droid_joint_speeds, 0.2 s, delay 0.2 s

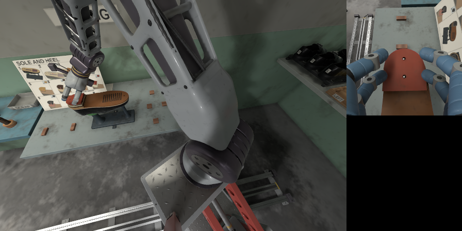R joints -16 33 110 -96 -32 148, 833 305 246, 30 64 -71, 91 -43 0, 43, tips 18 -29 146, 18 29 147, -18 34 147, -18 -35 147. Torso joints 466. Base. Camera 241 148 644, 45 -33 -83, -60 -80 0

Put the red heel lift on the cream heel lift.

[0.00, 0.02, 0.00, 0.03, 0.00, -0.04, 0.52, 0.000, -0.033, 0.005, 0.000, 0.037, 0.000, 0.000, 0.030, 0.020, 0.000, -0.035, 0.020, 0.000, 0.000, 0.000, 0.00]
